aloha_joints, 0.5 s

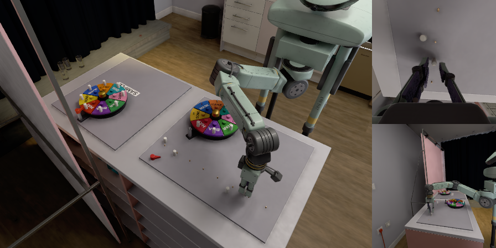R joints 40 110 -87 92 110 -92 138, 751 79 65, 0 0 -100, -100 -8 0, 25. Torso joints 600. Base. Camera 1236 188 855, -55 -42 -72, -60 80 -1
[0.691, 1.921, -1.517, 1.598, 1.923, -1.612, 2.412, 0.20, 0.600, 0.000, 0.000, 0.000]

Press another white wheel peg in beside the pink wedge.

[0.695, 1.889, -1.557, 1.629, 1.891, -1.565, 2.423, 0.20, 0.601, 0.000, 0.000, 0.000]
